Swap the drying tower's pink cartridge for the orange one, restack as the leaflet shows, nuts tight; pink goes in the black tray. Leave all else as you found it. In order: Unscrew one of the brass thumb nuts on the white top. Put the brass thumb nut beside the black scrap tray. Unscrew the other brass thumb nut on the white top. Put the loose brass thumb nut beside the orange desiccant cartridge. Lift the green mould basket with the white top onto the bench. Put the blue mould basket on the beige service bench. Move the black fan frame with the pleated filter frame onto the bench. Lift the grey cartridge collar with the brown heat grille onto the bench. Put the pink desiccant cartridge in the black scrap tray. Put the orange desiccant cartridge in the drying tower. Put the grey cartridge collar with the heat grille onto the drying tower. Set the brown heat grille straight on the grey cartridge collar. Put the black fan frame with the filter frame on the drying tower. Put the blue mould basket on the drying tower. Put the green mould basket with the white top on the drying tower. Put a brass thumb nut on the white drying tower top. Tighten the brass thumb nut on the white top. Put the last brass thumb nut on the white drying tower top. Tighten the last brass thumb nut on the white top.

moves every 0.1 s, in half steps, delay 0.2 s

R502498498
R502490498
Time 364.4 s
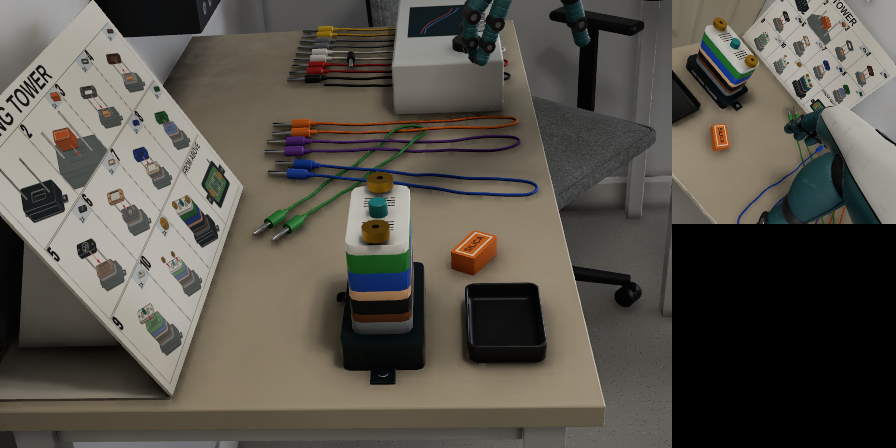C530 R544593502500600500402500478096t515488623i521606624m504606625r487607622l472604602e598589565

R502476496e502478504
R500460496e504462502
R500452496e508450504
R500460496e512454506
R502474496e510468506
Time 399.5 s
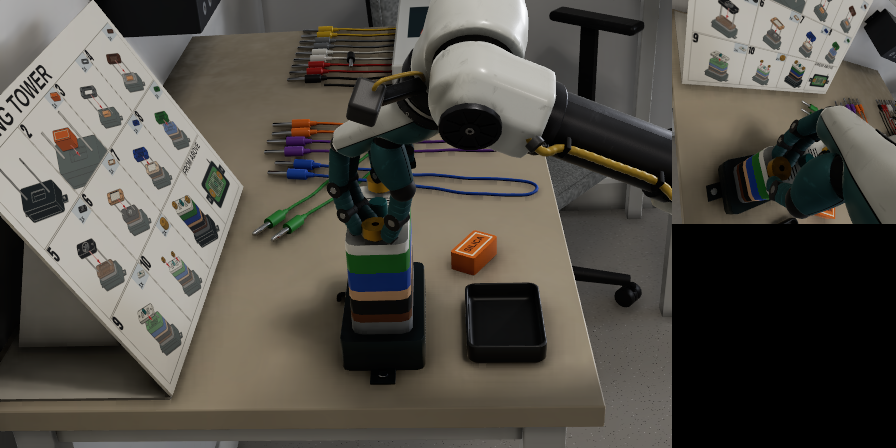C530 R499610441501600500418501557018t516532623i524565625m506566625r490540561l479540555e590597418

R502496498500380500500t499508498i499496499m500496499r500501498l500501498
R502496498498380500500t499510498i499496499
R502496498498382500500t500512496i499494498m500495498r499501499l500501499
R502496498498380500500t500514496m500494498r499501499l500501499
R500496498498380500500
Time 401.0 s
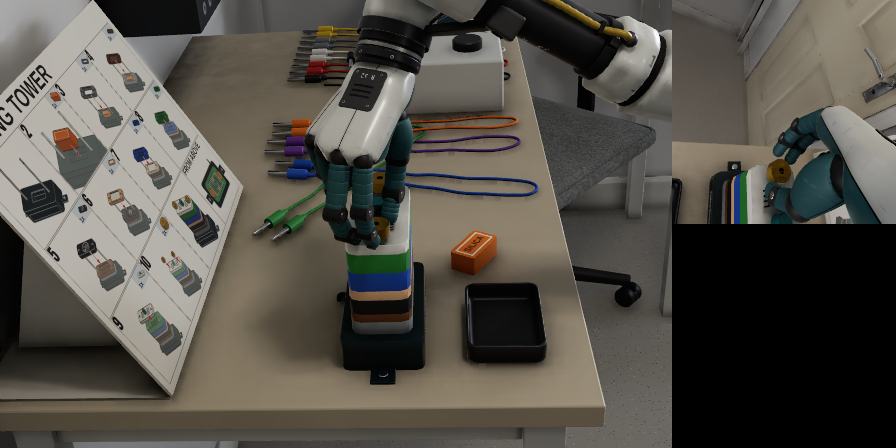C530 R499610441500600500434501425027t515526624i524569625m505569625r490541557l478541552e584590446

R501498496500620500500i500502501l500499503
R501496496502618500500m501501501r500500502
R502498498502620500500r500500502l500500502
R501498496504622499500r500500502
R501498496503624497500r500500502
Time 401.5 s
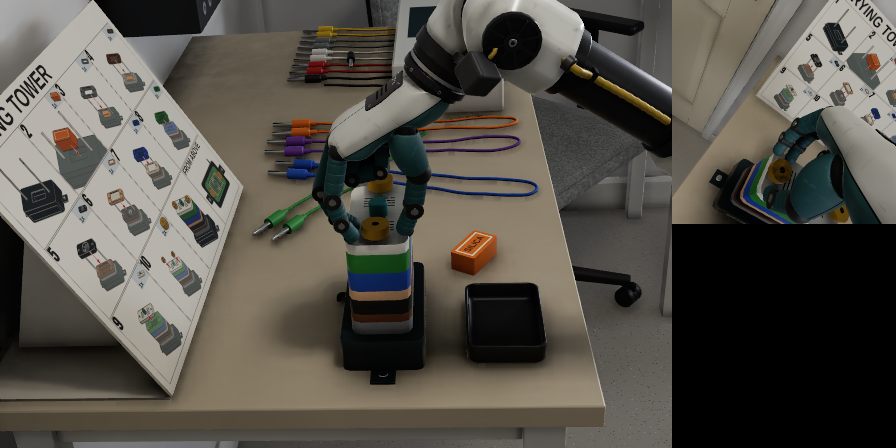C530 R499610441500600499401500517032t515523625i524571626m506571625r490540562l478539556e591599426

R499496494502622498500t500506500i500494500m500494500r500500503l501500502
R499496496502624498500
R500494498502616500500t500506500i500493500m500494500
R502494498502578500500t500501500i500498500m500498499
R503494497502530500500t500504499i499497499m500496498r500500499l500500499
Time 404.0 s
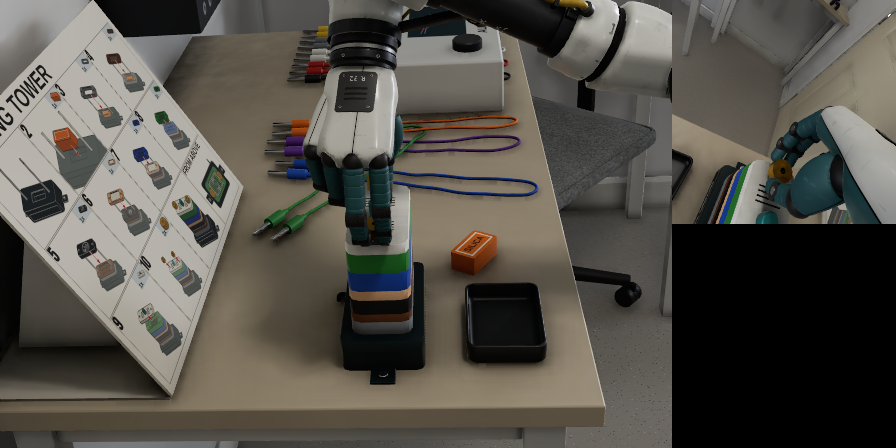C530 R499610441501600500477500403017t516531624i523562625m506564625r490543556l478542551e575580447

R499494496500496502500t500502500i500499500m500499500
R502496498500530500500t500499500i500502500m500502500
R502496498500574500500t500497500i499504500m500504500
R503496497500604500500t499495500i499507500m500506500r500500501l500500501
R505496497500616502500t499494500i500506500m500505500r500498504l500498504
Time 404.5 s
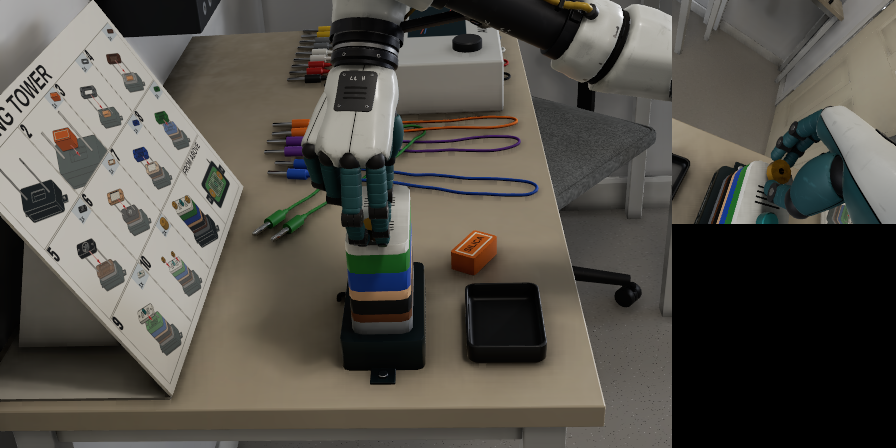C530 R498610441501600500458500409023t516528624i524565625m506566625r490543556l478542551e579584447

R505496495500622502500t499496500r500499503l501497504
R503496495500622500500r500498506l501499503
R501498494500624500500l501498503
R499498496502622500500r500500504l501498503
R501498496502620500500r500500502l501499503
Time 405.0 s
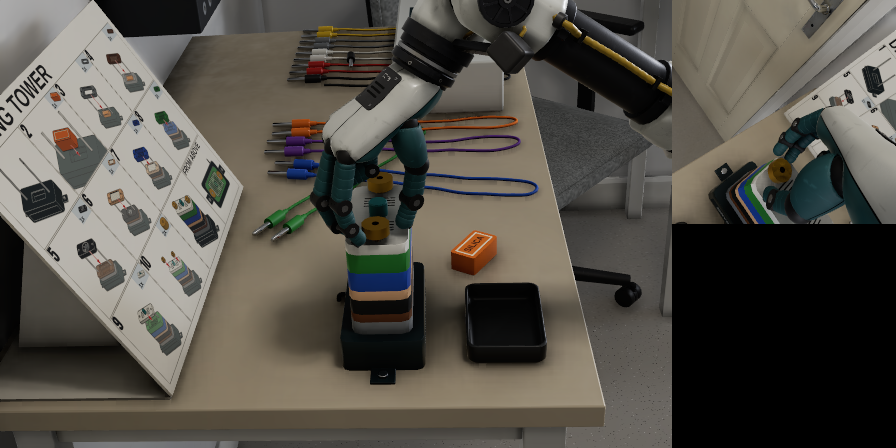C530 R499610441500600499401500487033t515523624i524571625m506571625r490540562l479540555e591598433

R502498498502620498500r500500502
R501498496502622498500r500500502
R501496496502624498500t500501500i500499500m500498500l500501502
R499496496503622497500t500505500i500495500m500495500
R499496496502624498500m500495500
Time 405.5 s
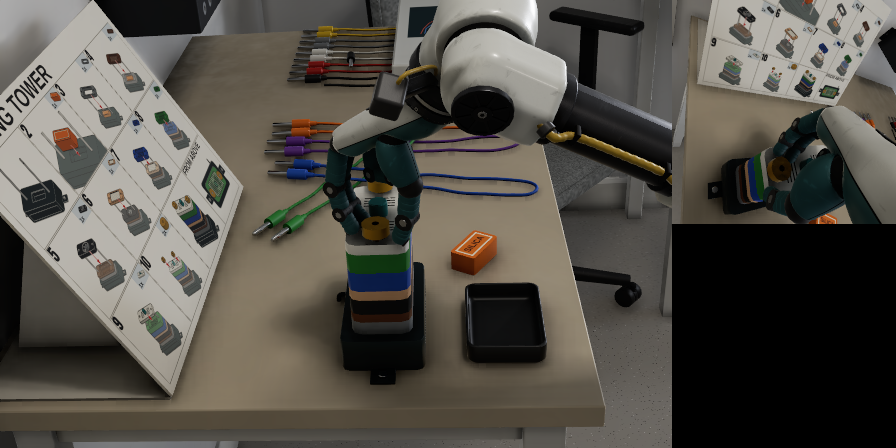C530 R499610441500600499430501571033t515522624i524571625m506571625r490540565l479539558e589596416

R500496498502598500500t500505500i500495500m500495500
R503496497502558500500t500504500i500500499m500499500
R505496497502496500500t500504500i500501500
R505496497500436500500t500501500i500498500m500497499l500500499
R505496497500396500500t500506498i499494499m500494498r500500498l500500498
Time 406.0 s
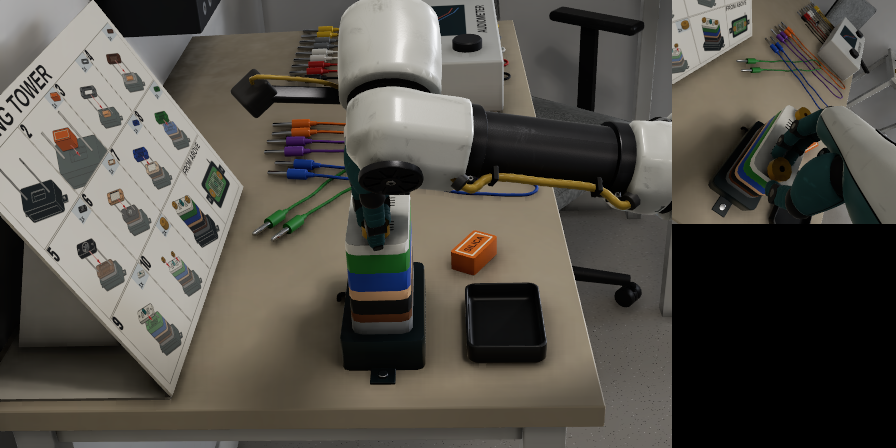C530 R498610441500600500499500600022t515529624i524567625m506567626r490541566l479539560e576583411

R504496499500380500500t501512496i499491498m500492497r500500497l500500497
R502496498500378500500t501514495i499490497m500491496r500500497
R502496498500376502500i499489497r500500497l501501497
R502496498500378502500m500492497r500500497
R502494498500380502500i498491498r500500497l501501498
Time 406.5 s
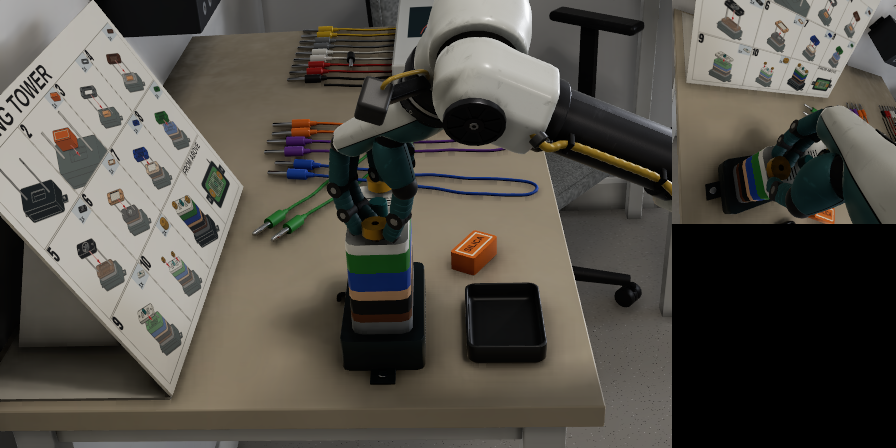C530 R499610441501600500422501562018t515532623i524566625m506565625r490540563l479539557e588595414

R501494496500382500500t501508498i498494499m500495499r500500497l500500498
R501496496498382500500l500500498
R501496496498382500500r500501497l500500498
R503496497498378500500t502510497m500496498l500501498
R503496495498380498500t502512497m500495498
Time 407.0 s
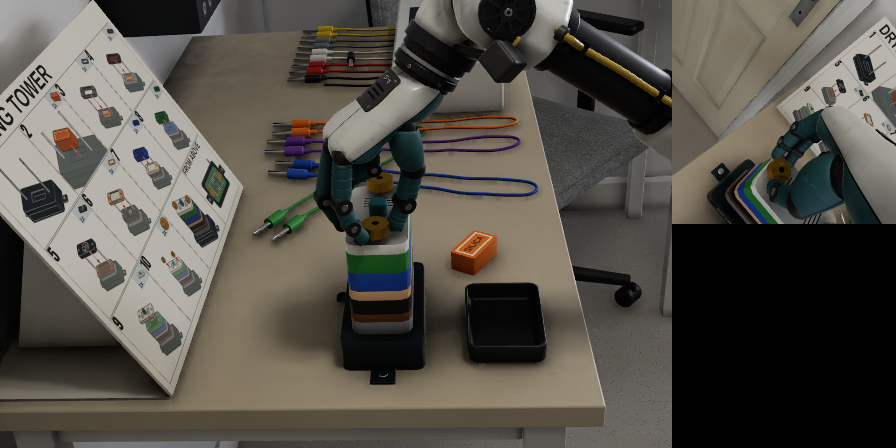C530 R498610441500600501410501457019t515530624i523565626m506564625r490541558l479540553e589596440

R501496496498380498500t503513496i499493498r499501499l500501499
R501494496498392500500t502509498i500496499m500496499
R503494495498428502500t500502500i500499500m500499500r500500501
R505496495498478502500t499499500i500502500m500502500r501499501l500499501
R505496495500540500500t499497500i500504500m500505500
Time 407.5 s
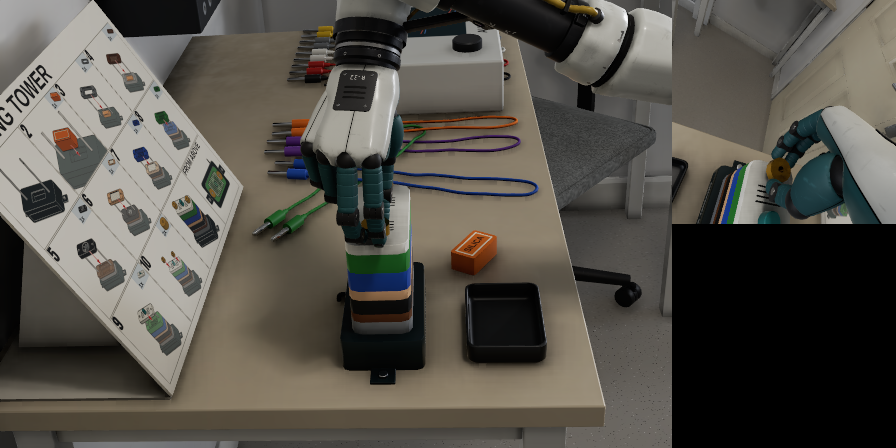C530 R498610441500600500478500403020t515529624i524565626m506564625r490542557l478542551e575579447

R505498497500586500500t500496499i500506500m500507500r500500501
R503498497500612500500t501495500r500499504l501499504
R503496497500620500500t501497500l500499503
R501496496500624500500r500498503
R501496496500624500500m501500500r499500502l500500502
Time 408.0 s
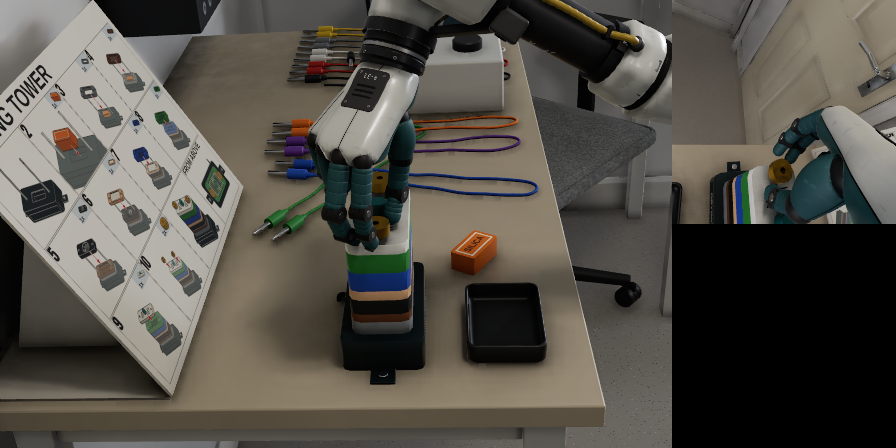C530 R499610441500600500430500428032t515524624i524571626m506571625r491540560l479540554e584589447

R501498496502622502500r499500502
R501496496502618500500r500500502
R501498496502620500500r500500502l500500502
R502496498502622500500r500500502
R501498496503624497500
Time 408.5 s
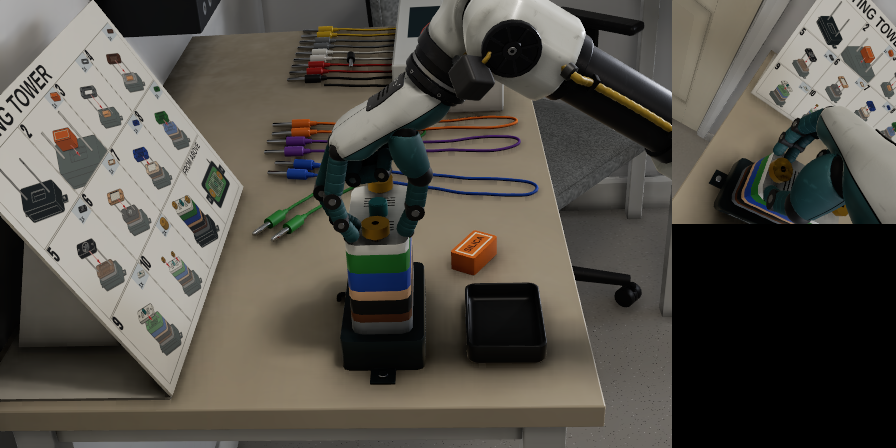C530 R499610441500600498406500533033t515523624i524571626m507571625r490539564l478540557e591598422

R499496496503622497500t500504500i500494500m500495500r500501501l501499501
R499496496502622498500r500501501
R500494498502618500500i500494500m500495500
R502494498502586500500t500503501i500499500m500499500
R503494497502542500500t500503500
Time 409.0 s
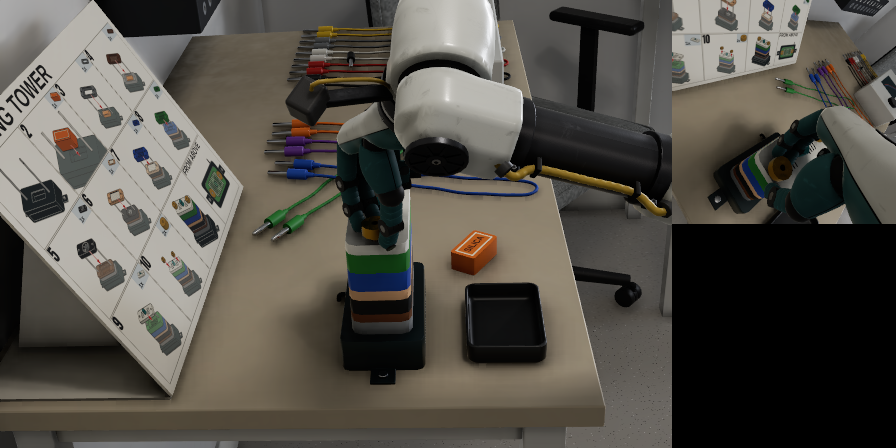C530 R498610440500600499480501598025t515527624i524566626m507568626r490540566l479539559e580586411

R505496497500476500500t500504500
R503496497500422500500t500502499i500496499m500497499
R505498497500388500500t500507498i499492498m499494498r500500498l500501499
R504496499500378500500t501512496i499489497m499492497r500500497l500500497
R502496498500378500500t501514496i498489497m500491497r500500497l501500497
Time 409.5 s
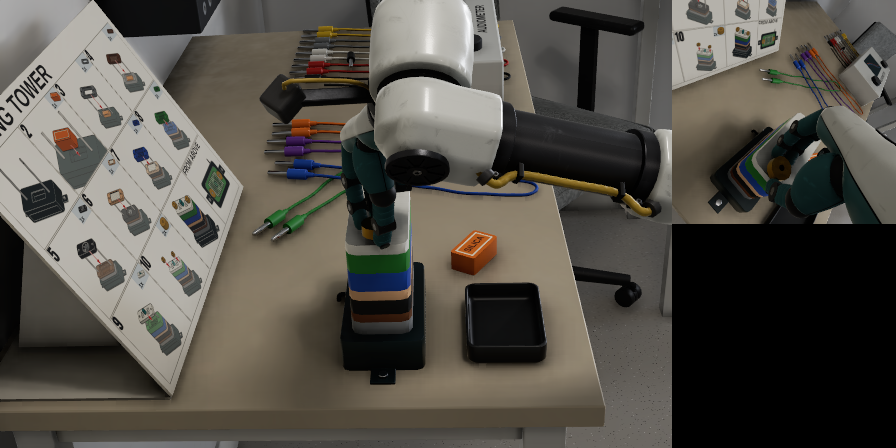C530 R499610441500600500457501590020t516531624i524566626m506566625r490540566l479539559e584591411

R502496498500378502500i498488497r500500497l501500497
R502496498500378502500i498489497r500500497
R503496497500380502500r500500497l500500498
R502496498500380500500t502514495i499491497r500500497l500500498
R502496498498382500500
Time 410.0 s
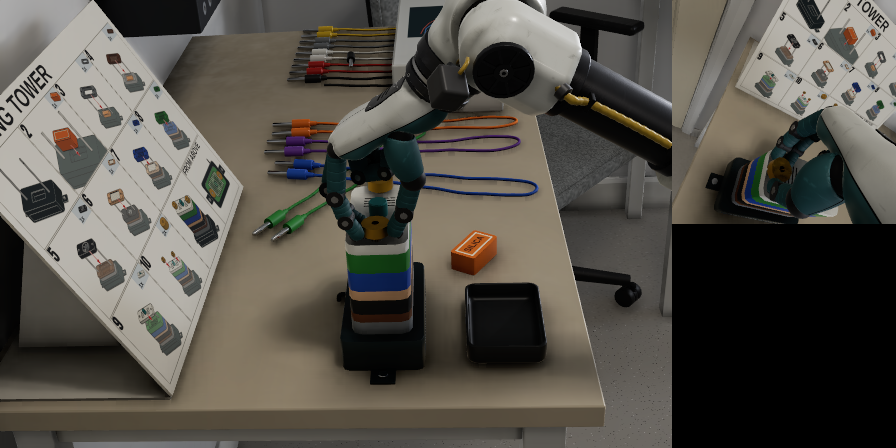C530 R499610441500600501401500510018t515531624i524564626m506565625r490540561l479539555e591599427

R502494498498380500500r500501497l500501498
R502494498498378500500
R502492498498380500500
R502492498498382500500t504515496r499501499l500501499
R502490498498402500500
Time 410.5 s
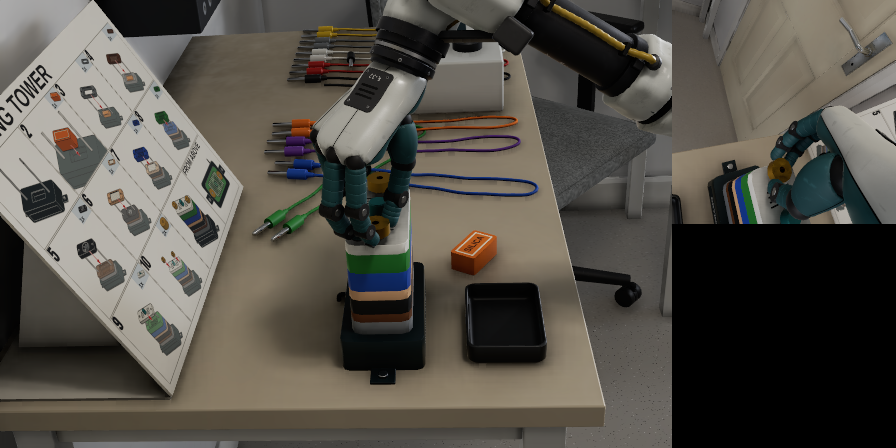C530 R498610441500600501432501427018t514531623i524563625m507564625r490541557l479540552e586592444

R501490496498440500500
R503492495500474500500t503516495i498492498m499494498r500502499l500501499
R503494497500492500500t502514496i498494498m499496498
Rt503515495i498493498m500495498
Rt503516495i499492498
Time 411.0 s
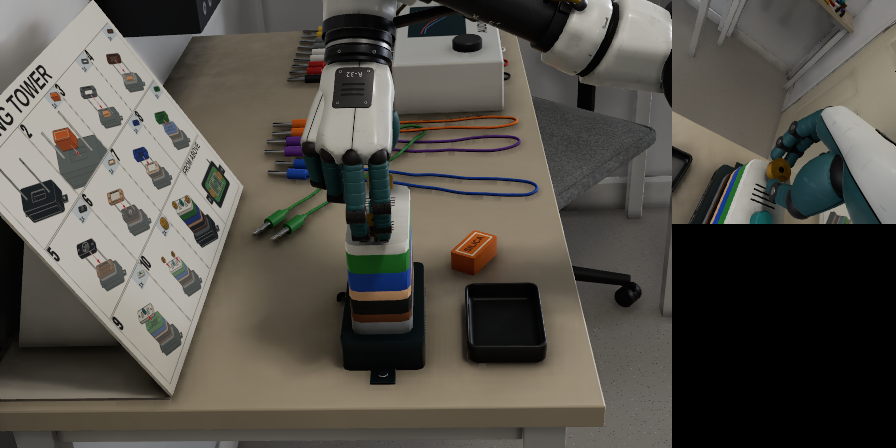C530 R498609441500600500482500402018t515530624i524563625m506564625r490543556l478542551e574578447

Rt503513496i499493498m500496498
R503492497t502512497
R503476497t502511497i499494498m500497499
R506460501500502500500m500496499
R519458510500514502500
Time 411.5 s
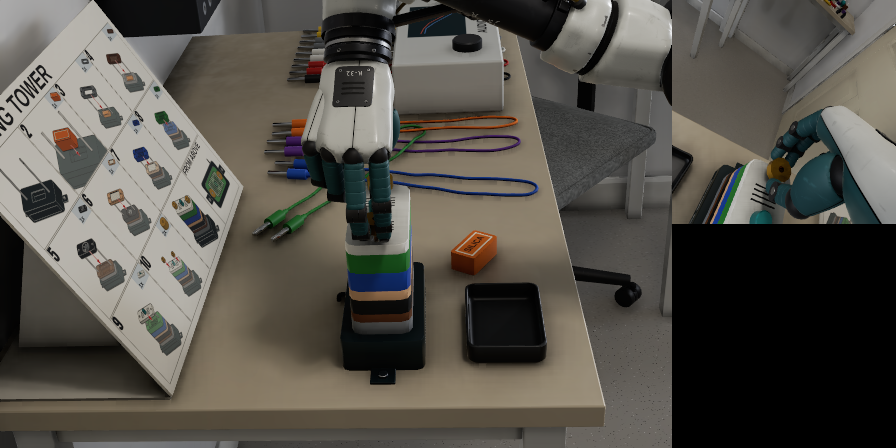C530 R498608441500600500482500402018t516531624i524564626m506564625r490543556l478542551e574578447

R537470521500528500500
R560486534500546500500
R575492545500558500500
R589504553500566500500t501512496i498492498
R594514556500570500500t501514496m500495498
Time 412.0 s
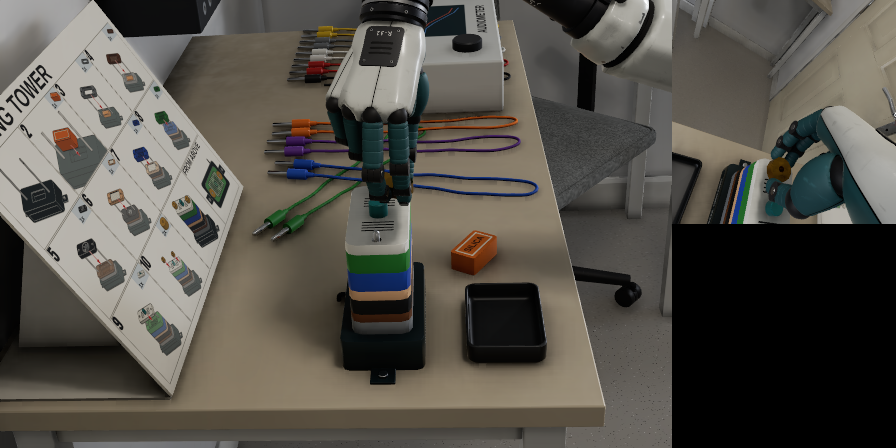C530 R506602446500600500461500408018t516531624i524564625m506564625r490543556l478542551e581584453

R593532552500570498500t502515495i498491497m500494497
R588548549498570498500
R582558548498566500500m500494498
R582562548500566500500
R572570540500556500500
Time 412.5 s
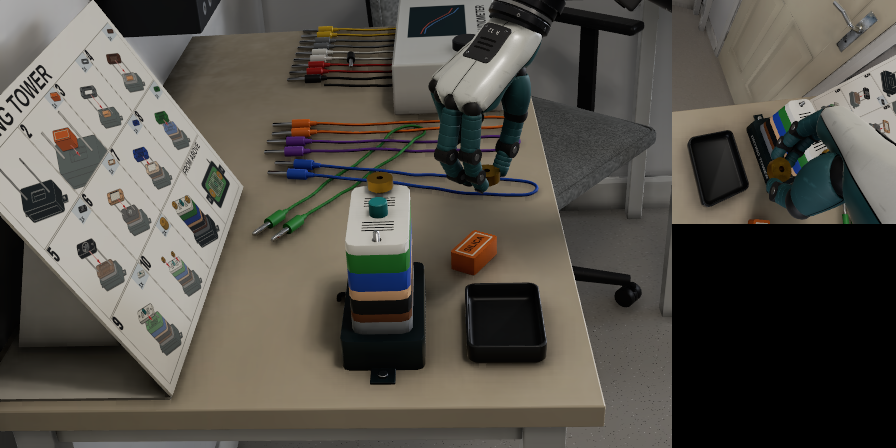C530 R528610460500600500416500446018t515531623i524564625m506564624r490543556l478542551e617592479

R555582529500542500500
R532590516500524500500
R513594505t501509498i499493499m500496499
R502582500
R498562498i499493498
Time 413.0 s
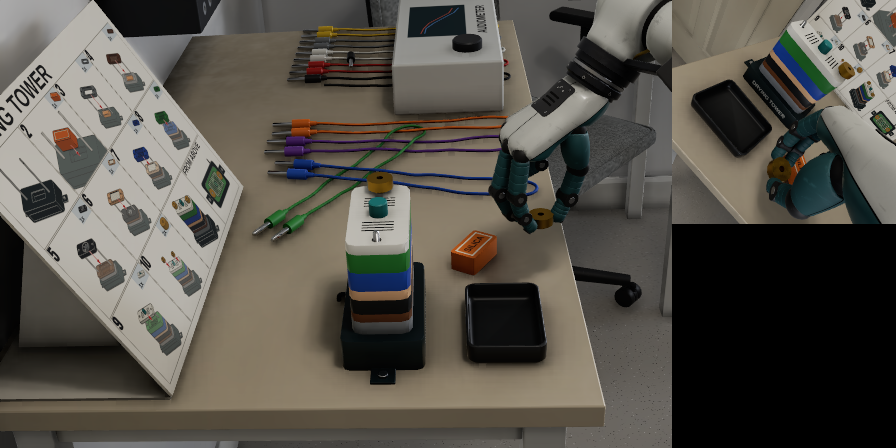C530 R542629469499600500402499479018t515531623i524564625m506564625r490543556l478542551e643587488

R500544498t501511497
R500532498
R500520498t502511497
R499508496500502500500
hold
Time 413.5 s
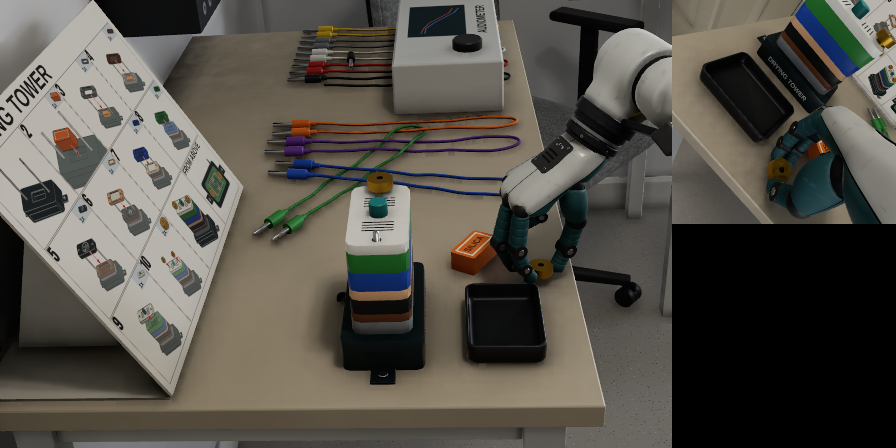C530 R542644469500600500402500479018t515531624i524564625m506564625r490543556l478542551e645598477

R500498498
hold
Rt501508498i499496499m500497499
Rt500502500i500499500m500499500
R500496498t500499500i500501500m500501500
Rt500497500i500503500m500504500
Rt500495500i500506500m500506500
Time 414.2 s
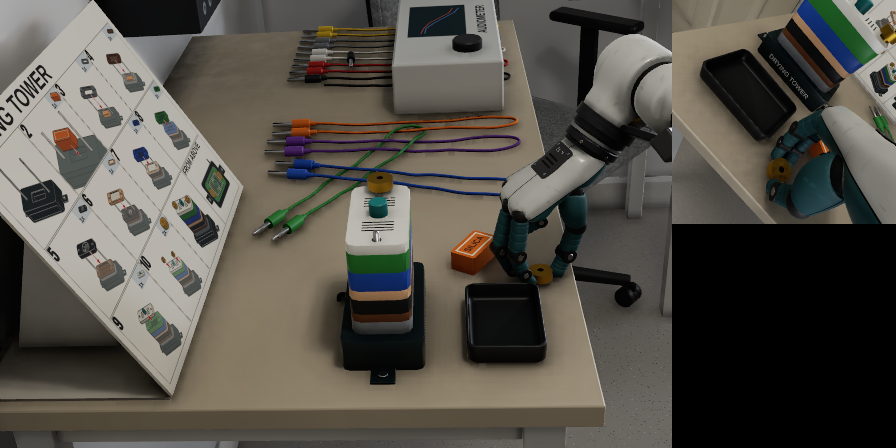C530 R542644469500600500402500480020t515529624i524565626m506565626r490543556l478542551e645598476

Rt500490500i500510500m500509500r500499502l500499501
Rt500492500i500507500m500506500r500498506l501498505
Rr500499504l500498504
Rr500499506l501498506
Rr500499505
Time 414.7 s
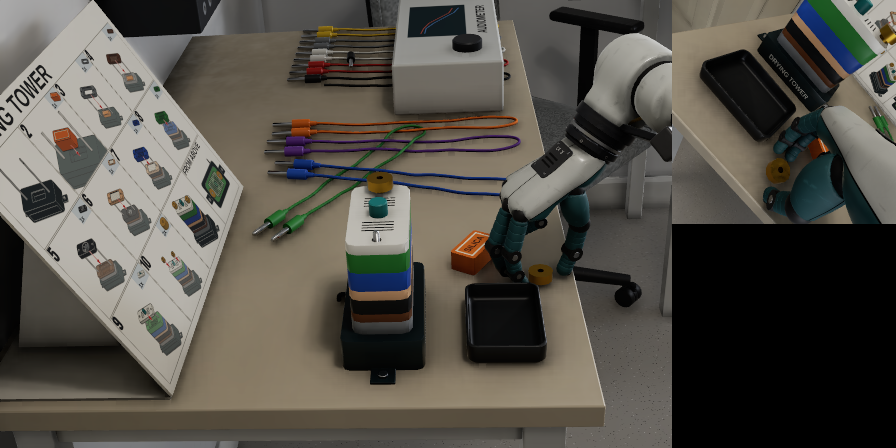C530 R542644469500600500402500480038t515521624i524574626m506574625r490542558l478541552e645598476

Rr500498503l501500504
Rr500500502l500500502
R500492498r500500501
R500470498r500500501
R499446496
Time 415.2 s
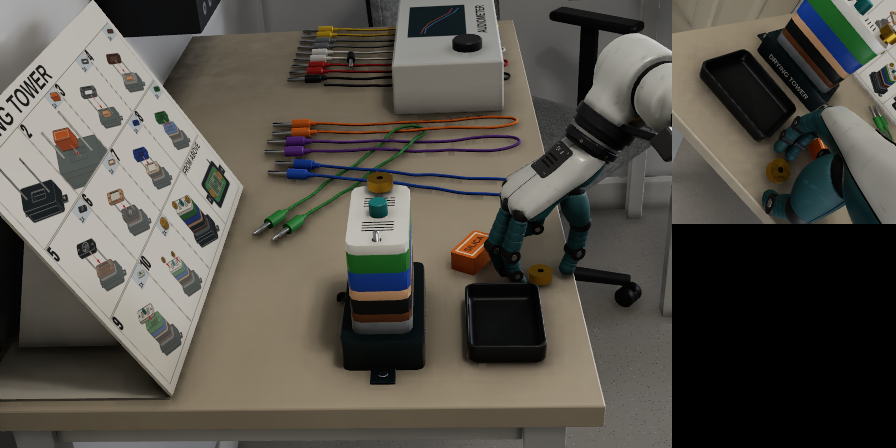C530 R542644469500600500402500480040t515519624i524574626m506574625r490540565l479539559e645598476

R499422496
R499408494500502500500t500501500i499498500m500499500
R491404496500508500500i500499500
R480412494500520500500
R462426496500544500500
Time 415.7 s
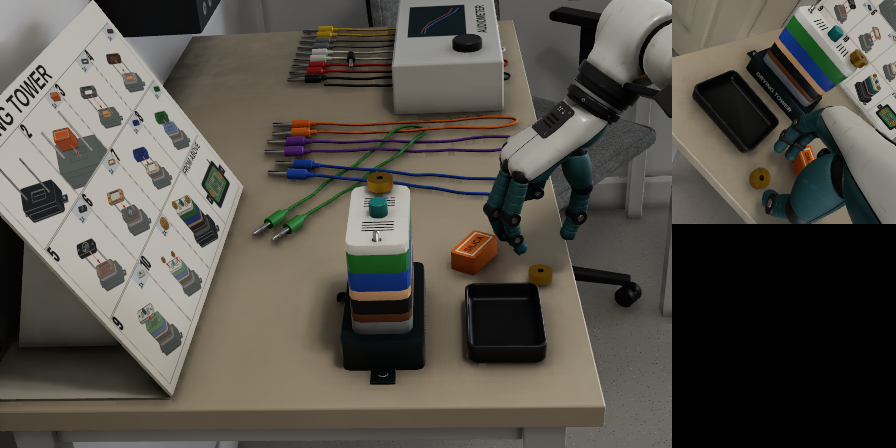C530 R542630469500600500402500481040t515519624i524574626m506574625r490540566l478539560e644591485

R450438494500564500500
R441442490500578500500
R436444489500582498500
R434446490500584498500
R435450491502586498500
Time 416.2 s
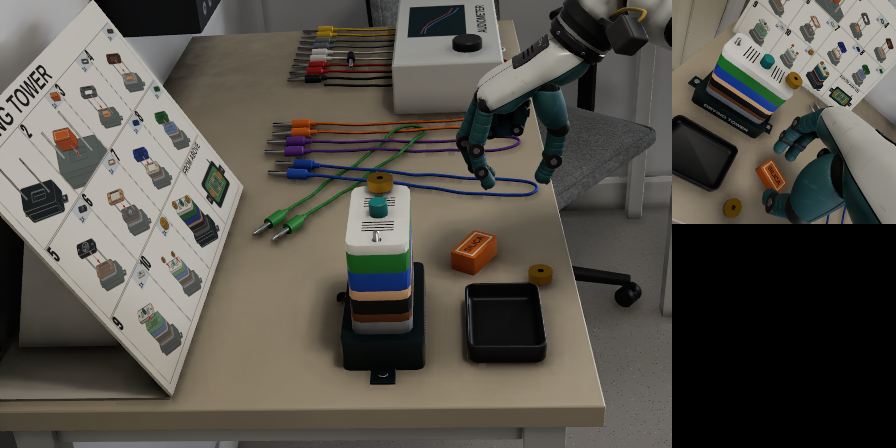C530 R531611468499600499404499527038t515520624i524573626m506573625r490540566l478539560e620605461

R433460492502588498500
R430472490502590498500
R430484490502590498500
R432492490502588500500
R437496493504584499500
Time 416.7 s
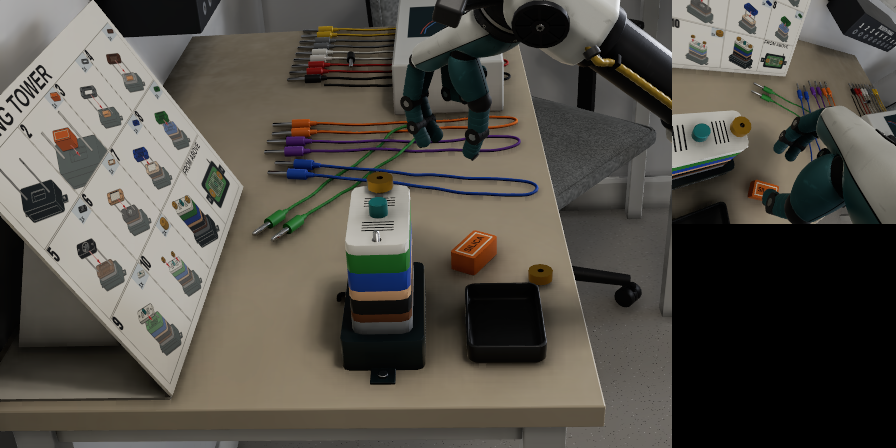C530 R516602466500600499441501581038t515520624i524573626m506573625r490540566l478539560e595601436

R447500493502576500500
R462512494502568500500
R481532496500558500500
R495540497500546500500
R501536496500540502500
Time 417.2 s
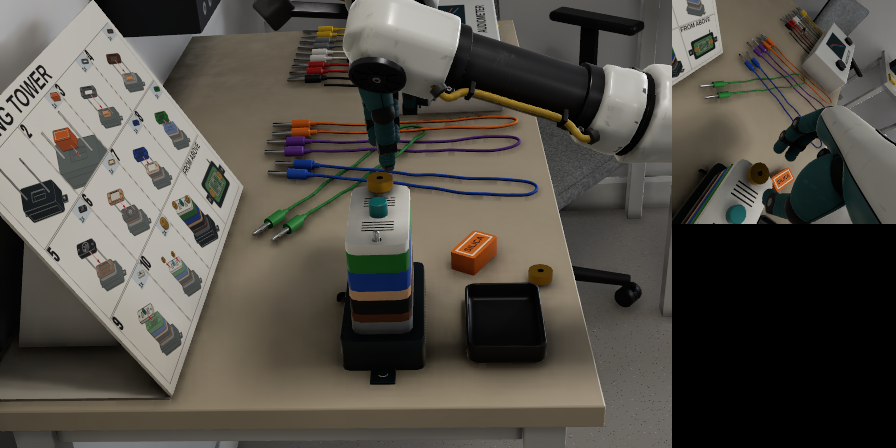C530 R501603465500600500506500600038t515520624i524573626m506573625r490540566l478539560e574582427

R501520496500530502500t500511500i500488500m500489500
R503508495500516500500
Rt500510500i499493499m500494499
R504498499500500500500t500503500i499498499
Rt500502499i499494499m500497499
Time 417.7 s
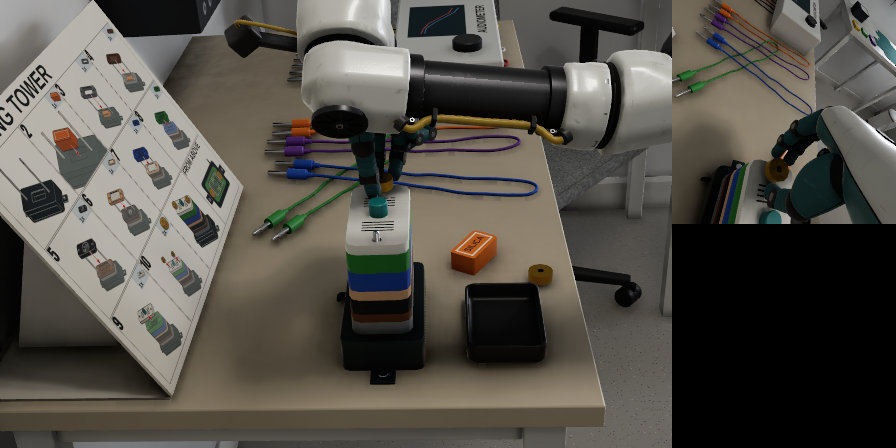C530 R501610465500600500536500593021t515529624i525565626m506565626r490540566l478539560e570576427

Rt501511497i499489498m500492498r500500498l501501498
Rt502520493i498486496m500488496r500500497
Rt502523492i498486495r500500497l501500497
R501496496m499490496r500500497l500500498
Rt501515496i498490497m499493498r500500497l500500498
Rt501513496i498491497m499494498r500500497l501500498
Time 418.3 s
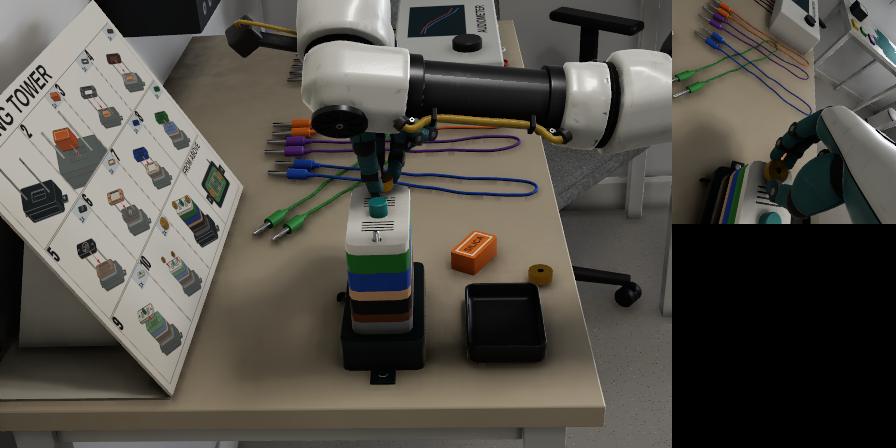C530 R501610465500600500536500593017t515530624i525562626m507562625r490540563l479540557e570576427

Rt502514496m500493498r500500497l501501498
Ri498490497l500501498
R502496498500494500500r500501497l500500498
R501496496500460500500t501513496l500500498
R501498496500422502500t501512497i498491498m500494498l500501498
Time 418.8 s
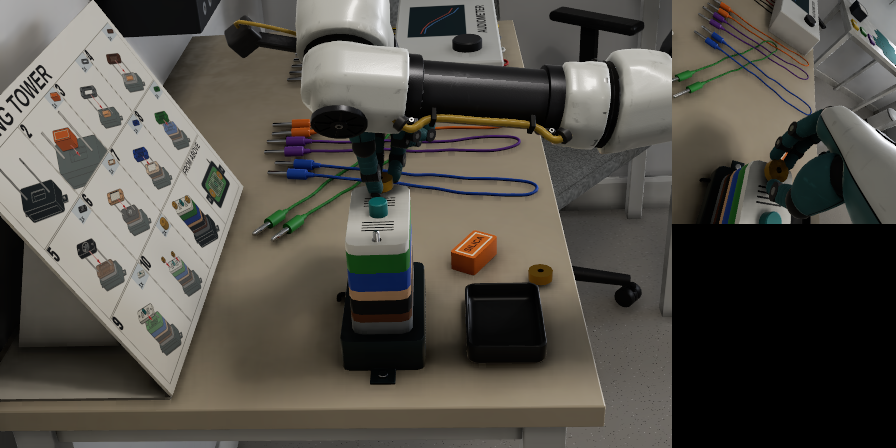C530 R501610465500600500536500593017t515530624i525563626m506562626r490540559l479540553e570576427

R503498495500392502500t501511497r499501499
R503496497500382500500
R503498497500378500500t501509498i498492498m500495498r500502499l500501499
R503498497500374500500t500508498
R503498497500376502500t500507498m500496498
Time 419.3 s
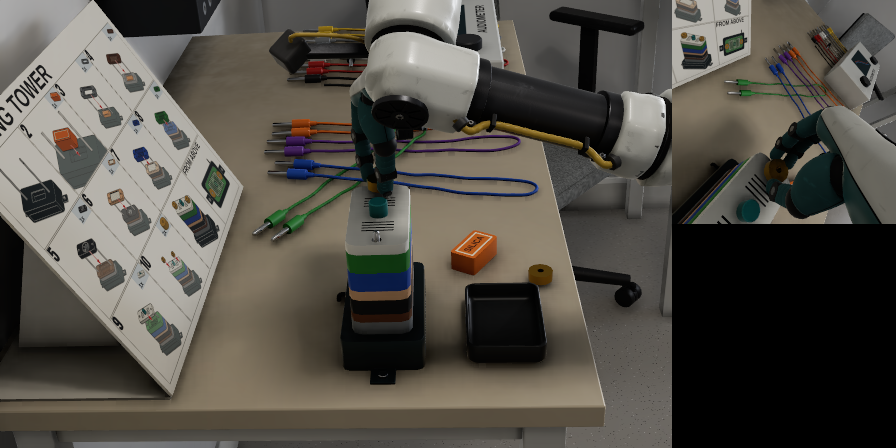C530 R501610465501600500464500593018t515530624i525563626m506563626r490541556l478541551e585593430

R503498497500376500500i499493498
R503498497498376500500t500507498m500496499r499500501l500500501
R503498497498378500500t501509498i499492498
R505498497498380500500t501511497i498492497m500494498
R505498497498378500500r500500499
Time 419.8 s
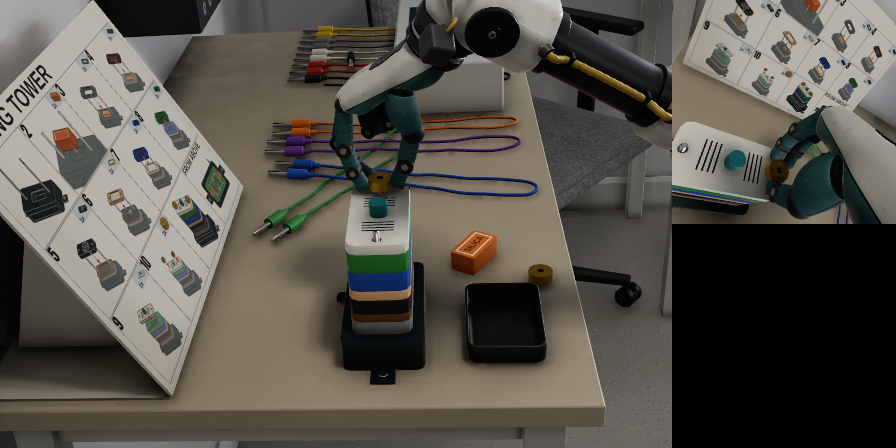C530 R501610465501600500401501516018t515530624i525563626m506563626r490543556l478542551e595597451

R503498497498376500500
R504498499498380500500t502512497i499491498l501500499
R504496499498402500500t501506499i499496499m500497499
R506496499498438500500t500501500i500501500m500501500r500500501l500500501
R506496499500496500500t500498500i500502500m500503500r500500501l500500501
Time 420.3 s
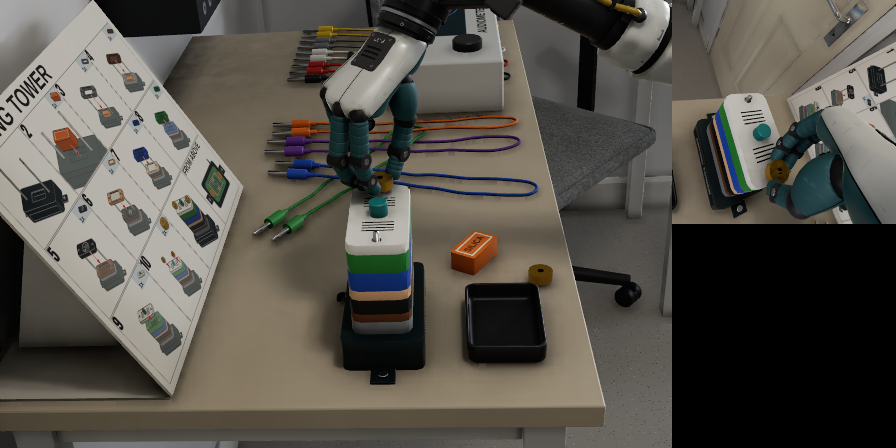C530 R500610465500600501434500425018t514530624i524563626m506563625r490543556l478542551e585583463

R506498499500556500500t500496500i500504500m500505500
R505498497500598500500t500493500i500508500m500508500r500499502l500499501
R505496497500614500500t500495500i499508499l501498504
R501494494500620500500i499504499r500498506l500499503
R499496494500620502500t501500500i500500499m500500499r500499505l501499505
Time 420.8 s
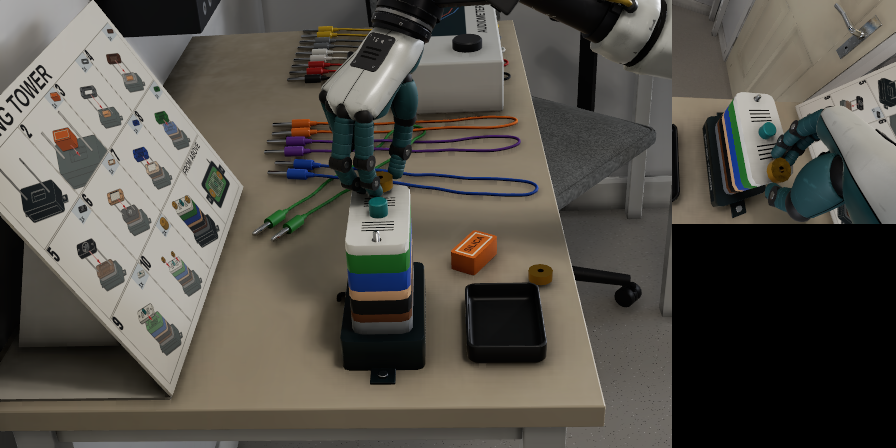C530 R501611465500600500417500445031t514524624i524570626m506570625r490542558l478541552e593591462

R499496494500618502500i500499500m500499500r500500503l501499504
R499496496502622500500r500500502
R499496496502622498500r500500502
R499496496502624498500r500500502l500500501
R501496496502622500500r500500502
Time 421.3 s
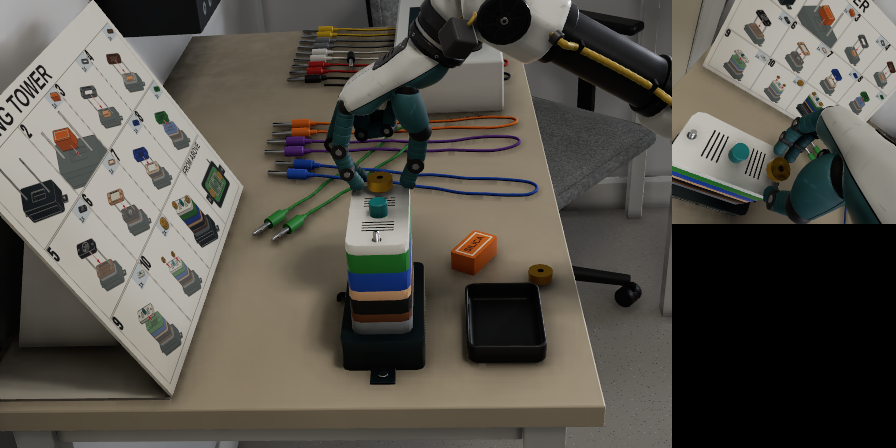C530 R501610465500600499409500542033t515523624i524571625m506571625r490540564l479539558e592598440

R499496496502624500500
R499496496502622498500t500505500i500492500m500495500
R500494498502618498500i500490500
R500494498502608498500i500495500m500494500
R502494498502576500500t500504500i500501500m500495500
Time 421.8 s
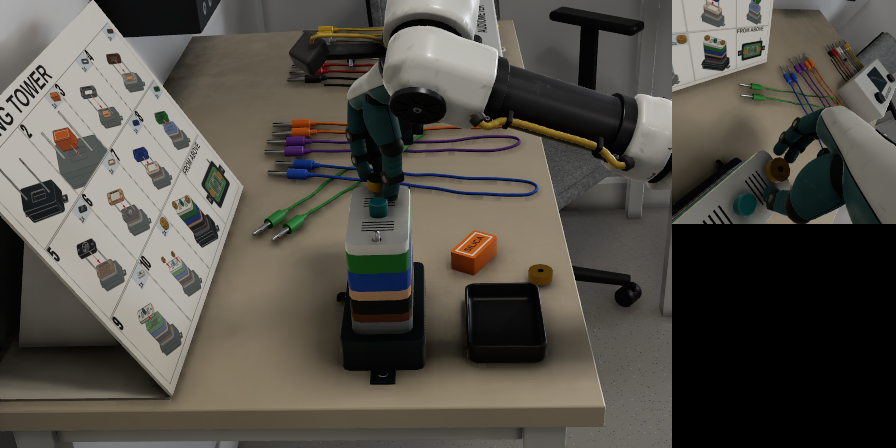C530 R501611465500600499490501600027t515525624i524567625m506568626r490540566l478539559e577586427

R503494497502538500500t500504500m500496500
R505496497500480500500t500502500i500497500m500497499
R503494495498432500500t501510497i499492498m500494497r500500498l501500499
R505496497500400500500t501519493i498488497m500490495r500500497l501500497
R503496497500386500500t502522492i498487496m499488495r500500497
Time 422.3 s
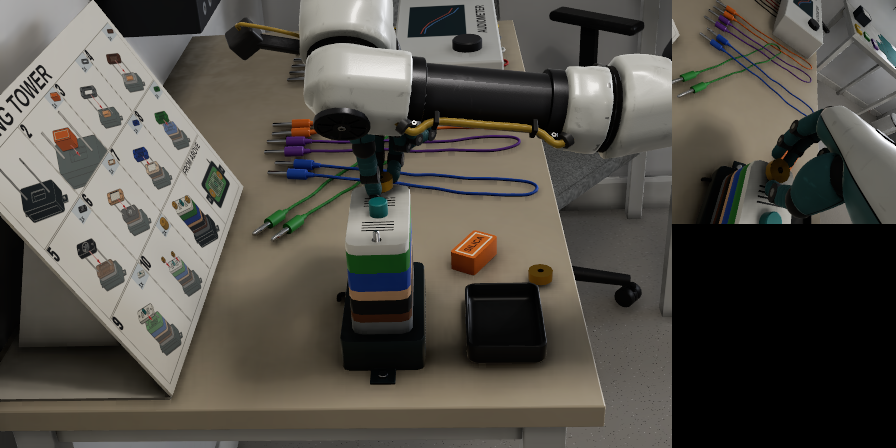C530 R500610465500600500522500598021t515529625i524565626m506565626r490540566l478539559e574582427

R503496497500380500500t501522492i498486495m499488495r500500497l501500497
R504494499500378502500r500500497
R504494499500378502500t500521493i498486496r500500497l500500498
R503494497500378502500r500500497l500500498
R502494498500376500500
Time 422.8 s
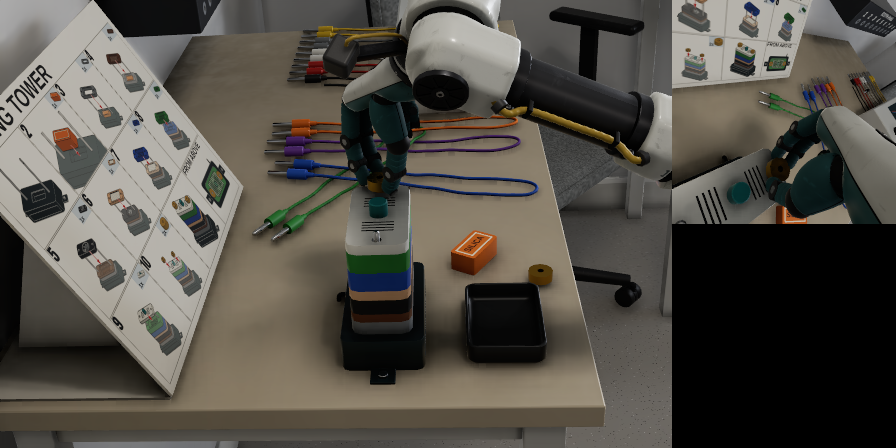C530 R501611465501600500439501579017t516532624i524564625m505563625r490540561l479539555e587596432

R502496498500378500500t500520493r500501497l500501498
R503496497498378500500t500518493i498488496m500490496l500501498
R504496499498378500500t500517494i498489496
R502496500498378498500i498490497m501491497r499501499l500501499
R502494500498380498500t501518494m501490496
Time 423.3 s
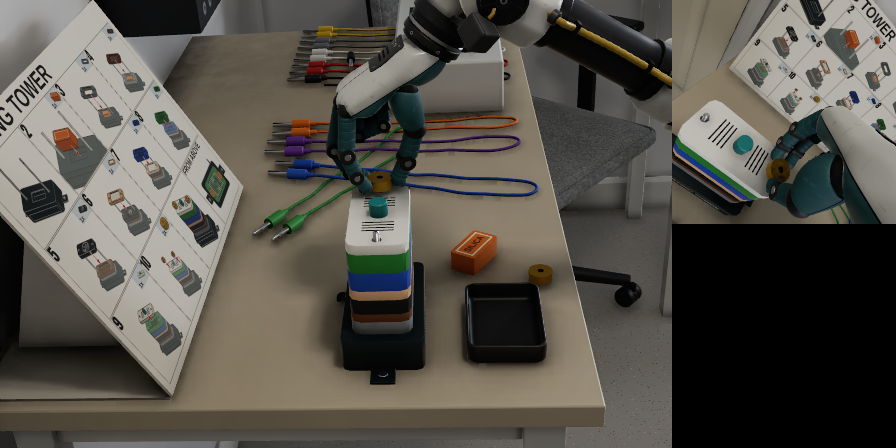C530 R501611465500600501401500489017t515531624i524563626m505563625r490541557l479540552e595596455

R502494500498396500500t501511497i499494498m500494498r500501500
R503494497498432500500t500502500i500499500m499499500r501500500l500499500
R503494497498484500500t500499500i500502500m499502500r501499500
R505496497500544500500t499497500i500504500m499504500
R506496499500590500500t500495500i500507500m500507500r500499502l501500502
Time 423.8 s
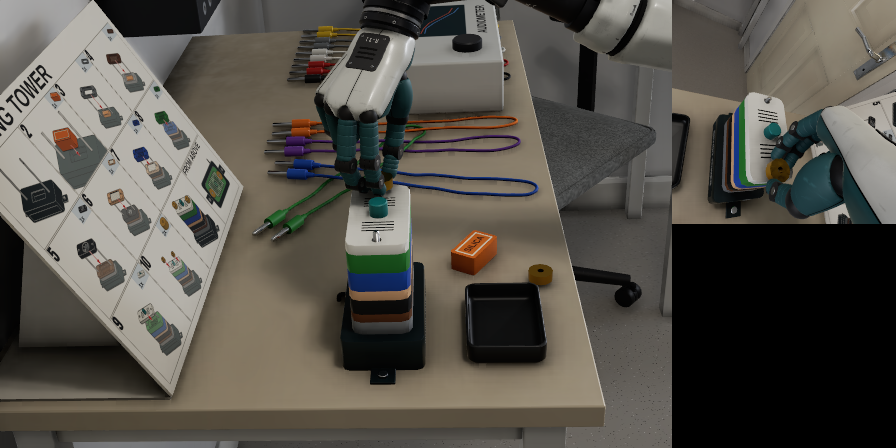C530 R500610465500600500446500416019t515530624i524564626m506563626r490542557l478541551e584581463

R505496497500612500500t500494500i500506500r500498503l501499503
R501496496500620502500t500496500i500503500m501503500r499500505
R499498494500622502500r499500504l500499505
R499498494500620500500
R501496496502620500500r500500502l500500503
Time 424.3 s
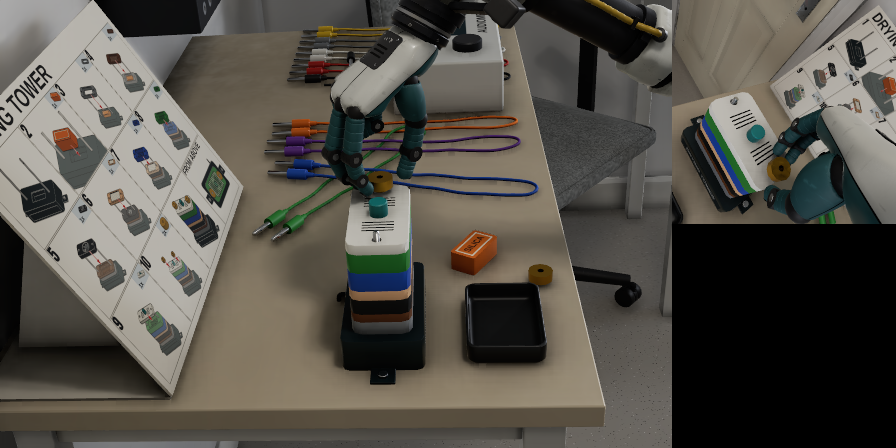C530 R501610465500600500402500479033t515523624i524571626m506571626r490540561l479539554e595596456

R502496498502622498500r500500502l500500502
R501496496502624498500r500500502
R499498496502622498500r500500502
R499498496502622498500
R499496496502622498500t500505500i500494500m500494500
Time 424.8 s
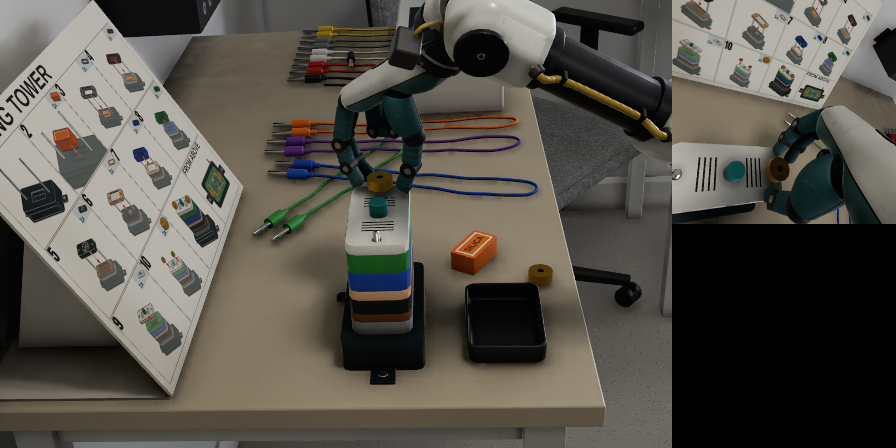C530 R501610465500600499425501566033t515523624i524571626m506571626r490540564l478539559e590597436

R499494496503616497500
R501494496502610500500i500494500m500494500
R502494500502584500500t500504500i499495500m500499500
R503494497502548500500t500504500i499499499
R503496497500492500500t501500500i499497499m500497499
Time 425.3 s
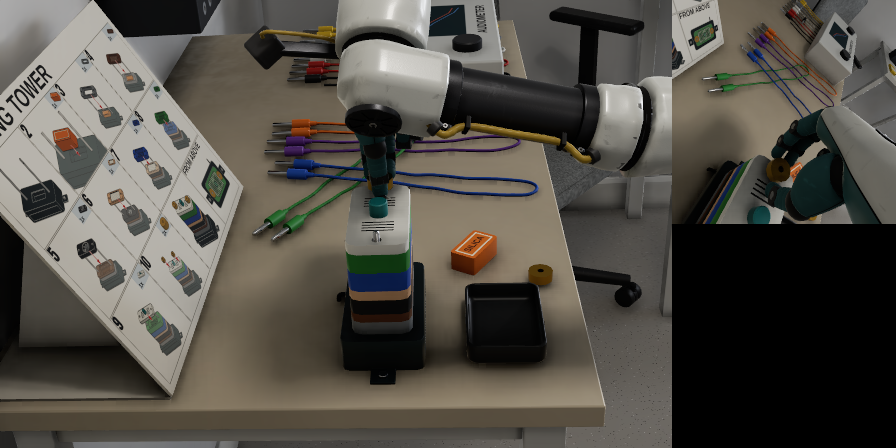C530 R500610465500600500522500598023t515528624i524565626m506566626r490540565l478539559e571579427

R503496495500440500500t501509497i499493498m500493497r500501499l501500499
R505496497500406500500t502517495i499488497m500489496r500500497l501501497
R505496497500388500500t501521493i498486496m500489496
R503496497500380500500t501521492m500489495r500500497l501500497
R503496497500376500500r500500497l500500498
